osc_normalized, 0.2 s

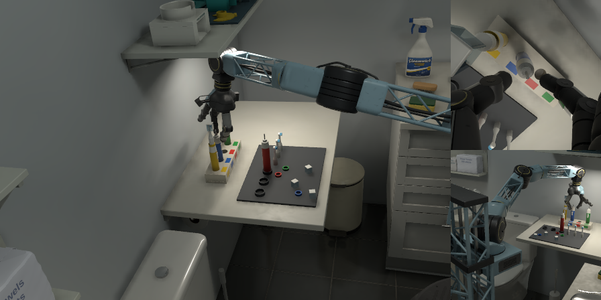R 973 168 987, 14 11 -98, 87 -49 7, 38, tips 0 -32 176, 30 114 166, 0 30 179, -30 123 158. Base. Camera 35 1268 1800, 55 -65 -52, -81 -58 -12

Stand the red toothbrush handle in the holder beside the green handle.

[-0.079, -0.110, 0.137, 0.014, -0.004, 0.041, 0.47, 0.000, 0.000, 0.000, 0.000, 0.000, 0.000, 0.000, 0.000, 0.000, 0.000, 0.000, 0.000, 0.000, 0.000, 0.000]
